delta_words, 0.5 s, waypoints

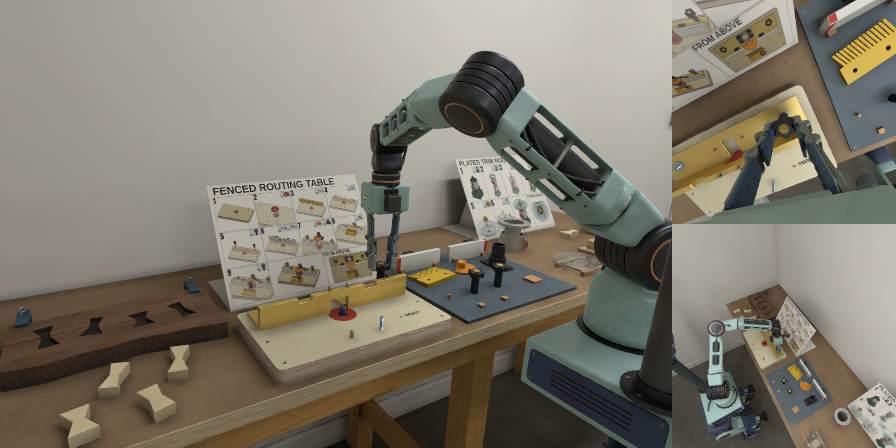R 114 372 990, 0 100 0, 95 1 32, 33. Base. Camera 474, 1 28 96, 100 -2 0

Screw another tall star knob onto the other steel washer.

R up 3 away 3 tipaway 1 cw 1 open 15 B500500500
